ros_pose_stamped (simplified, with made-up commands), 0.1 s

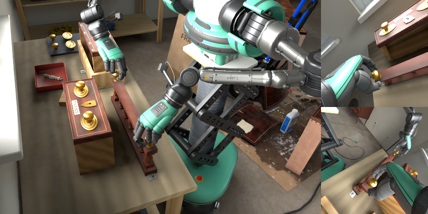R 444 -61 143, 1 0 -100, -16 99 0, 39, tips 15 20 125, 24 73 126, 6 74 126, -10 40 66, -21 39 60. L 506 282 141, 0 -1 -100, -100 1 0, 37, tips 15 -21 124, 24 -73 125, 7 -73 125, -10 -40 66, -21 -39 60. Camera 838 775 773, -45 -61 -65, -83 55 6
right_pose: {position: {x: 0.4437, y: -0.0611, z: 0.1431}, orientation: {x: -0.080, y: 0.997, z: 0.000, w: 0.004}}
right_gripper: {position: 0.0385}
right_thumb: {thumb_x: 0.0151, thumb_y: 0.0200, thumb_z: 0.1247}
right_index: {index_x: 0.0238, index_y: 0.0733, index_z: 0.1256}
right_middle: {middle_x: 0.0063, middle_y: 0.0737, middle_z: 0.1256}
right_ring: {ring_x: -0.0099, ring_y: 0.0398, ring_z: 0.0658}
right_little: {little_x: -0.0214, little_y: 0.0389, little_z: 0.0596}
left_pose: {position: {x: 0.5060, y: 0.2823, z: 0.1407}, orientation: {x: 0.704, y: -0.711, z: 0.002, w: 0.001}}
left_gripper: {position: 0.0373}
left_thumb: {thumb_x: 0.0151, thumb_y: -0.0206, thumb_z: 0.1238}
left_index: {index_x: 0.0235, index_y: -0.0727, index_z: 0.1251}
left_middle: {middle_x: 0.0065, middle_y: -0.0730, middle_z: 0.1249}
left_ring: {ring_x: -0.0098, ring_y: -0.0400, ring_z: 0.0663}
left_little: {little_x: -0.0210, little_y: -0.0388, little_z: 0.0599}

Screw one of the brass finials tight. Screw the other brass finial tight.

right_pose: {position: {x: 0.4437, y: -0.0612, z: 0.1416}, orientation: {x: -0.314, y: 0.950, z: -0.002, w: 0.004}}
right_thumb: {thumb_x: 0.0152, thumb_y: 0.0200, thumb_z: 0.1247}
right_middle: {middle_x: 0.0056, middle_y: 0.0742, middle_z: 0.1254}
right_ring: {ring_x: -0.0100, ring_y: 0.0401, ring_z: 0.0649}
right_little: {little_x: -0.0207, little_y: 0.0390, little_z: 0.0591}
left_pose: {position: {x: 0.5076, y: 0.2830, z: 0.1403}, orientation: {x: 0.852, y: -0.524, z: 0.002, w: 0.003}}
left_thumb: {thumb_x: 0.0152, thumb_y: -0.0202, thumb_z: 0.1237}
left_index: {index_x: 0.0235, index_y: -0.0728, index_z: 0.1250}
left_middle: {middle_x: 0.0065, middle_y: -0.0726, middle_z: 0.1248}
left_ring: {ring_x: -0.0098, ring_y: -0.0402, ring_z: 0.0655}
left_little: {little_x: -0.0208, little_y: -0.0387, little_z: 0.0600}
